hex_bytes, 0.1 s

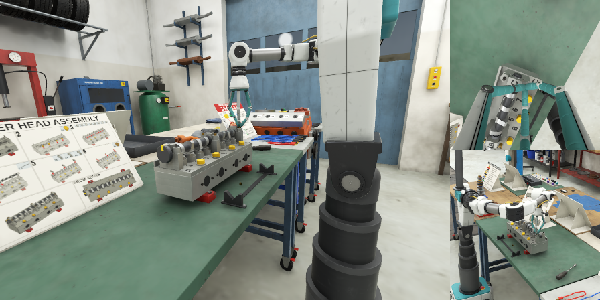R 61 114 959, -1 100 1, 79 1 -62, 0, tips 0 -4 197, 5 3 198, -5 3 197. Base. Camera 1083, -1 23 97, 100 4 0

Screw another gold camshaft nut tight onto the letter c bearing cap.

800800800800800800AFA800800800800800800800800800800800800
